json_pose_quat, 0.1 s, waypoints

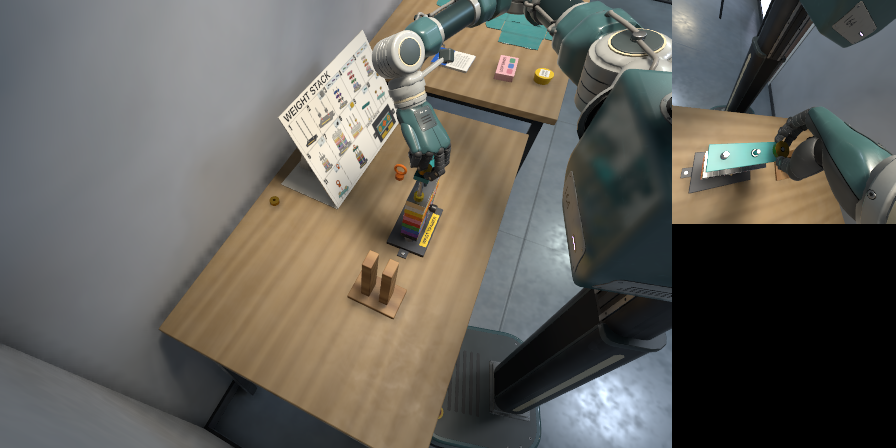R 296 -194 276, 0 0 -100, -69 73 0, 17, tips 9 31 124, 25 61 125, 7 64 125, -10 41 58, -21 38 54. Base. Camera 338 371 868, 15 -55 -82, -98 -21 -4
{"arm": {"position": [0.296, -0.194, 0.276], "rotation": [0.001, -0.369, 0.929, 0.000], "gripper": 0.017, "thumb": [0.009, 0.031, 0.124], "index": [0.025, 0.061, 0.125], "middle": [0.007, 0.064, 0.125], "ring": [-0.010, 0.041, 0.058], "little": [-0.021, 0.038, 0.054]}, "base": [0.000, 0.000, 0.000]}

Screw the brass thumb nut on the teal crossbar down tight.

{"arm": {"position": [0.297, -0.192, 0.278], "rotation": [0.002, -0.300, 0.954, 0.001], "gripper": 0.002, "thumb": [0.019, 0.063, 0.109], "index": [0.022, 0.048, 0.120], "middle": [0.005, 0.049, 0.118], "ring": [-0.010, 0.041, 0.059], "little": [-0.020, 0.038, 0.055]}}
